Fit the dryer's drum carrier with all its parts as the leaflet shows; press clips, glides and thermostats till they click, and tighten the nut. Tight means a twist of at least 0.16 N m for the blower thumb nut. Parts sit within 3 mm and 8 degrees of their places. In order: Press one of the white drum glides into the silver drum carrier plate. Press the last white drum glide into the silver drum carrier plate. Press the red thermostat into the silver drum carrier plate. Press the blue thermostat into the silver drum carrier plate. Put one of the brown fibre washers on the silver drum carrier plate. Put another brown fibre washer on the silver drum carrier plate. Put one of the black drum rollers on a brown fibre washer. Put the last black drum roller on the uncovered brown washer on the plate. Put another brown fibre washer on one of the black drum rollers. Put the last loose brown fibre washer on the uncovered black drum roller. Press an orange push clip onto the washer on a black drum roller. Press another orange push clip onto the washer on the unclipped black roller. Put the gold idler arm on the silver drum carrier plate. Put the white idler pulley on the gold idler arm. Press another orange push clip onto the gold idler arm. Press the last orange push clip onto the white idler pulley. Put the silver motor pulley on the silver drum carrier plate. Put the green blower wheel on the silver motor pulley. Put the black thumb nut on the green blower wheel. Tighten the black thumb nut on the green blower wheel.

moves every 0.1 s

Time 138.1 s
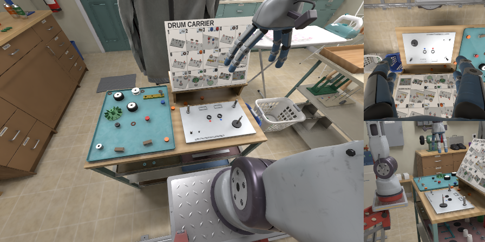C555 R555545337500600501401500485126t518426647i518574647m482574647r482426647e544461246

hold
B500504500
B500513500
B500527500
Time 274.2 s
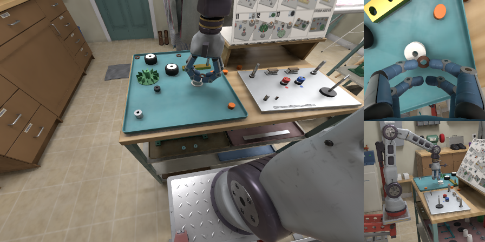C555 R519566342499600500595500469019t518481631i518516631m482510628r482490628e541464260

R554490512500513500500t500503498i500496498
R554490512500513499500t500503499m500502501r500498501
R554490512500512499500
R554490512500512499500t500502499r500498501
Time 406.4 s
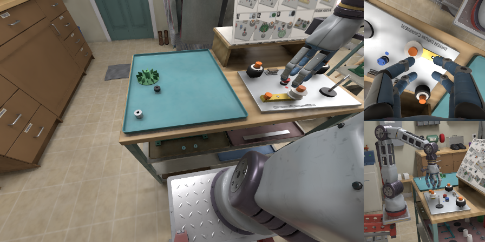C555 R584556329501600500415500448036t519474646i518526647m482524646r482475646e542463252

R446502493500508500500
R446503492500509500500
R446504492500509500500
R446504492500509501500
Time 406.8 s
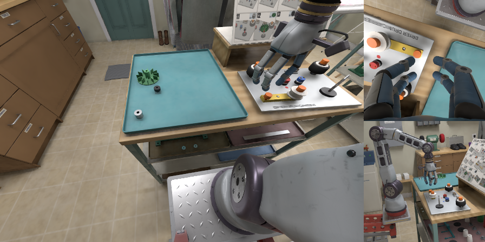C555 R563557326502600500409501458036t519474646i518526647m482526647r482475646e539464241

R445503492500508501500
R445503492500508501500
R445503493500509501500
R445504493500509501500
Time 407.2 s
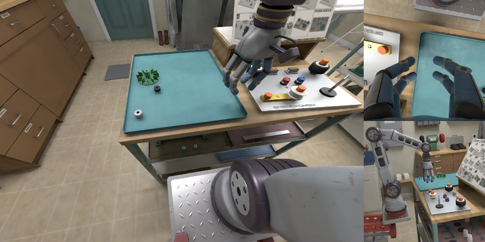C555 R540559323501600500405501470036t519474646i518526647m482526647r482475646e543465234

R445504492500509501500
R445504492500509501500
R445503492500509501500
R445503493500508501500
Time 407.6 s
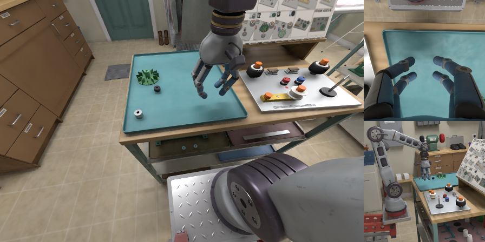C555 R518560319502600500402502482036t519474646i518526647m482526647r482475646e549465236

R445504493500508501500
R445504493500509501500
R444504492500509501500
R444504492500509501500
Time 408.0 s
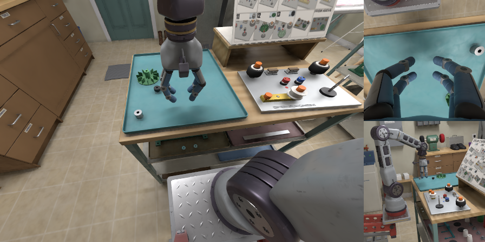C555 R496561316502600500400502494036t519474646i518526647m482526647r482475646e549464245

R445504493500508501500
R446503493500508502500
R447503493500508502500
R450503494500508501500
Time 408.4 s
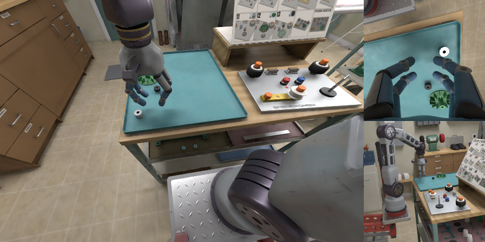C555 R474562313501600501400501505036t519474646i518526647m482526647r482475646e541463255

R460503496500506501500
R472503497500504501500
R486501498
R495501499499501500500
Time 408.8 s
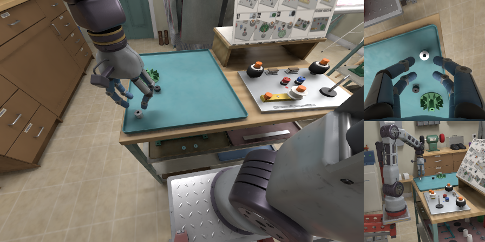C555 R465563312500600501401500510036t519474646i518526647m482526647r482475646e534464260

hold
hold
hold
R500510500500500501500
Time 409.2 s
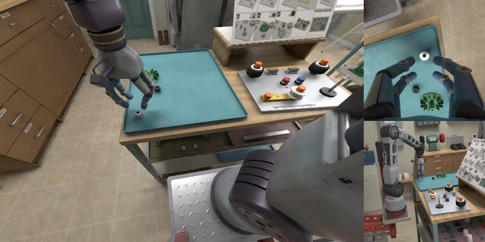C555 R465563312500600500401500510036t519474646i518526647m482526647r482475646e534464260

R500519500
R501522500
R500517500
R500509500
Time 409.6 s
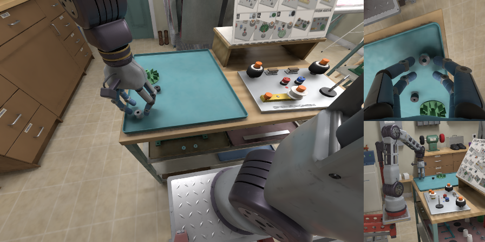C555 R465571312500600500401500511036t519474646i518526647m482526647r482475646e531464262

R500503500
hold
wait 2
R500501500t500502500i500497500m500496500r500502500
Rt500506500i500493500m500493500r500506500
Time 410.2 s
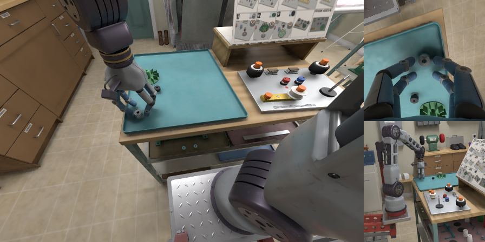C555 R465572312500600500401500511034t519475646i518525647m482524647r482475646e531464262

R500501500t500509500i500490500r500509500
Rt500504501i500495500m500495500r500504501
Rt500504501i500495500m500495500r500504501
R500499500t500501500m500498500r500501500
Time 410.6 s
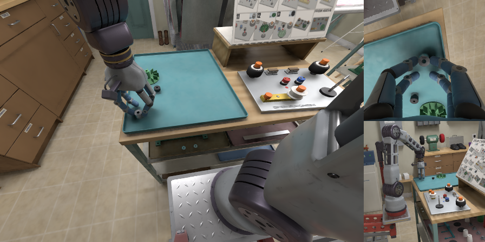C555 R465572312500600500401500511021t519481647i518518647m482517647r482482647e531464262

R500493500t499504498i500493498m500494498r500506498
R502486500t499507497i500488495m500490496r500510496
R513486502t500509496i500487494m500489495r500511495
R527491505t500510497i500486495m500491497r500509497
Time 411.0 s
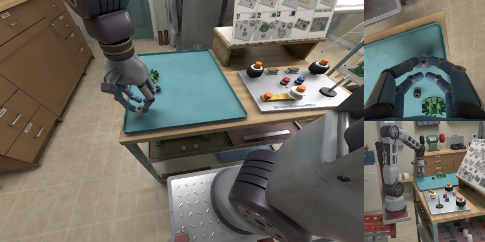C555 R468567312500600500401500511018t518482646i518516646m482508643r482492643e534464260

R541494508500499500500
R549493509500498500500
R554493509
R555493509500498499500
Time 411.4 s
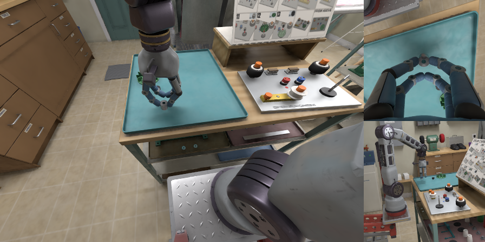C555 R488565316499600500400499509018t518483647i518516646m482506643r482493643e543463253

R555493509500498499500
R555493510500498499500
R556493510501498499500
R556493509500498499500
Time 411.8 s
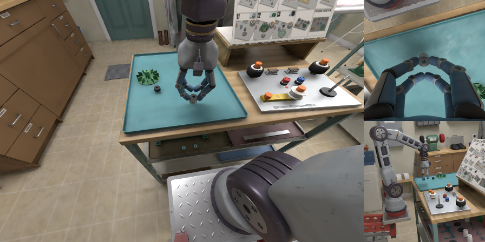C555 R510562320499600500400499506018t518483647i518516646m482506643r482493643e549464242

R555492509500498499500
R555493510500498499500
R556493510
R556493510500498499500
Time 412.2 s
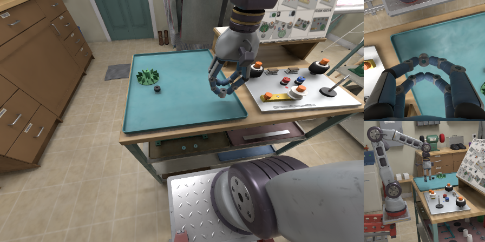C555 R533559323499600500400499503018t518483647i518516646m482506643r482493643e546465236

R556493510
R556493510500498499500
R556493511
R555493511500498499500i499487495
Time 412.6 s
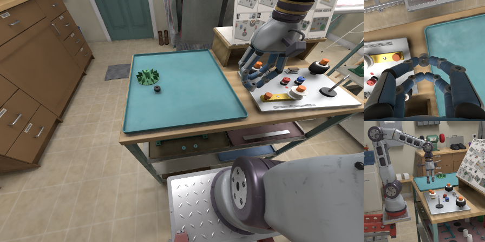C555 R555556328499600500400499501018t518483647i518516646m482506643r482493643e541464239

R555493510500498499500i499487495
R556493510500498499500i498487495
R556493510500498498500i498487495
R556493511500498498500i498487495
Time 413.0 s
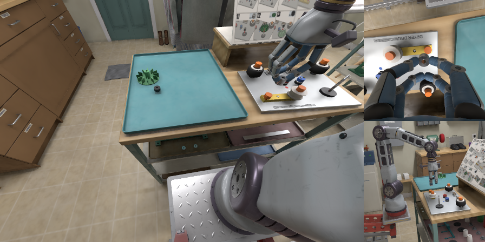C555 R577554331499600500400499498018t518483647i518516646m482506643r482493643e540464248

R556493510500498499500i498487495
R556494511i498487495
R556493510500498499500i498487495
R556493511i498487495
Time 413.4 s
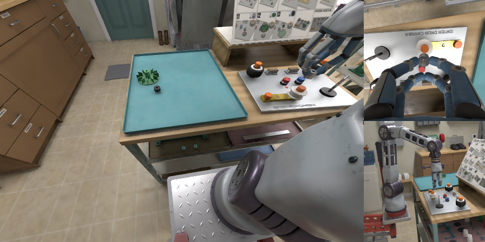C555 R600551335499600500400499495018t518483647i518516646m482506643r482493643e547464260

R556493510500498499500i498487495
R555494510i498487495
R553494509500498499500i498487495
R549495509i498487495
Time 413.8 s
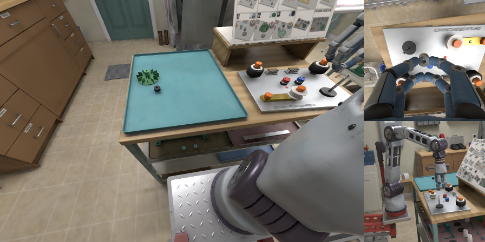C555 R622548339499600500400499493018t518483647i518516646m482506643r482493643e558466270

R539495507i498487495
R527497505500499500500i497487495
R514498502i497487495
Ri497487495
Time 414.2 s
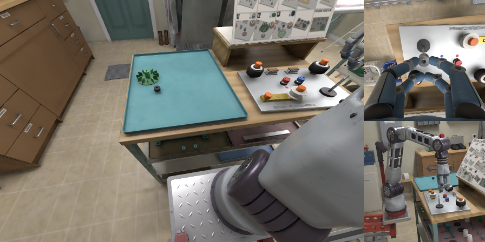C555 R632547341499600500400499492018t518483647i518516646m482506643r482493643e566468276

Rt501510496i497487495
Ri497487495
Ri497487495
R500503497501500499500i497486495
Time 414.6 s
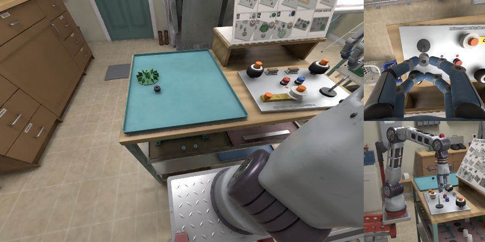C555 R632547341499600500400499492017t519483646i518516646m482506643r482493643e566468276

R501508492i497486495
R501511490i497486495
R501511494i497486495
R500512498i497486495
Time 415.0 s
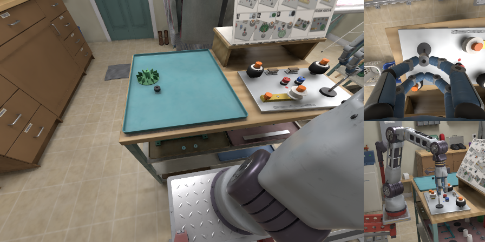C555 R632551338500600501400500492017t519483646i518516646m482506643r482493643e565468274

R500516500i497486495
R500520500t500509497i497486495
R500522500i497486495
R500524500i497486495
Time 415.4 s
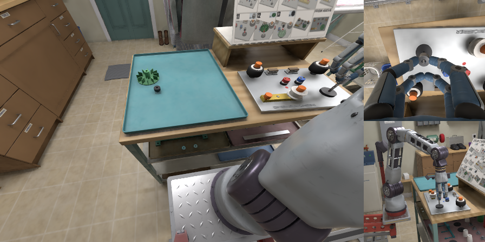C555 R632559338500600501400500492018t519483647i518516646m482506643r482493643e567468275

R500524500i497486495
R500521500i497486495
R500516500i497487495
R500510501i497487495m500498499
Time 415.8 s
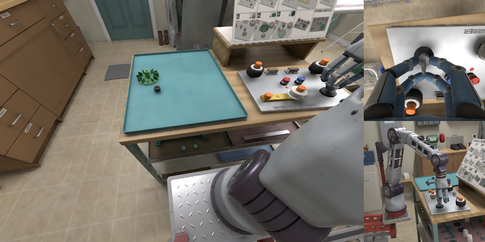C555 R632567338500600501400500492018t519483647i518516646m482506643r482493643e569469277

R500505501i497487495
Ri497487495
Ri497487495
Ri497487495
Rt500507497i498490496m500499499r500502499
R500500500t500502499i499496499m500499500r500501500
Rt500499500i500501500m500501500r500499500
hold
Rt500499500i500501500m500501500r500499500
Rt500499500m500501500r500498500
R500498500t500497500i500503500m500503500r500497500
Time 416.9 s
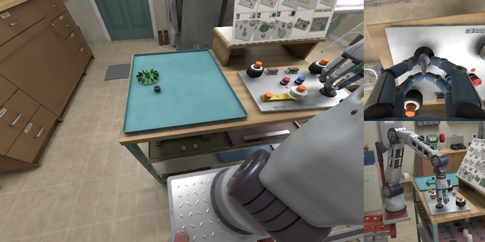C555 R632568338500600501400500492022t519481647i518518647m482508643r482492643e569470278

R500492500t500494500i500506500m500511502r500489502
R500485500t499493500i500507500m500515503r500486503
R499477500t499496500m500513503r500487503
R498471500i500503500m500509502
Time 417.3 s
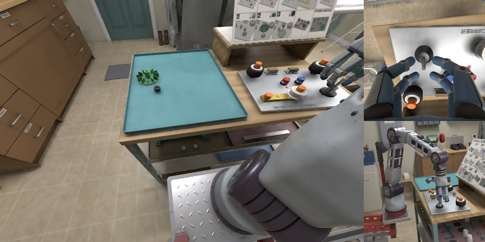C555 R632562338500600501400500492035t519474647i518525647m482521646r482479646e567469276

R495465501r500495501
R491462502
R481464503501500500500
R472468504m500501500
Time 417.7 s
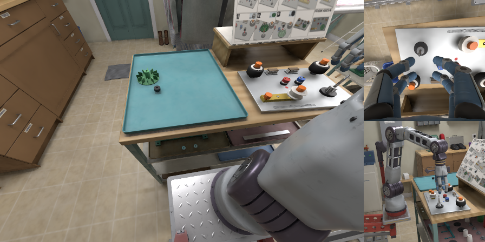C555 R628548338501600501400501492036t518474647i518526647m482525647r482474647e562467272

R461477505
R454487507501501500500
R448497507
R446503507501501501500
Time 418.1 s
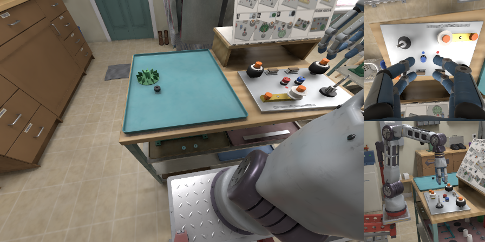C555 R610542341501600503400501493036t518474647i518526647m482526647r482474647e553465266

R445506507
R445506508501500501500
R445506508
R445506508501501501500
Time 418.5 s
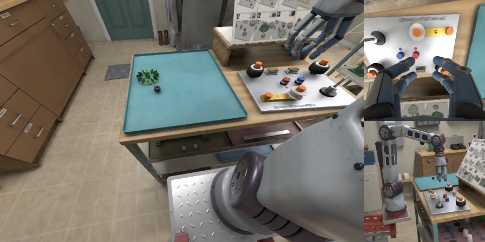C555 R588544344501600504400501493036t518474647i518526647m482526647r482474647e546464259

R445507508502501501500
R445506508
R445506507
R445506508501500501500
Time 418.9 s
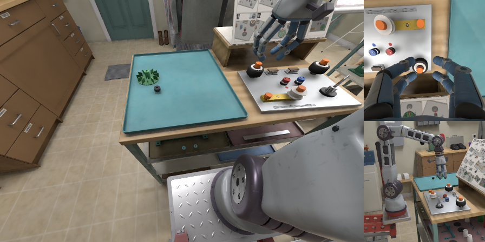C555 R565547347501600505400501494036t518474647i518526647m482526647r482474647e543463255

R444507508501501501500
R444507508501501501500
R445506508502501501500
R445506508
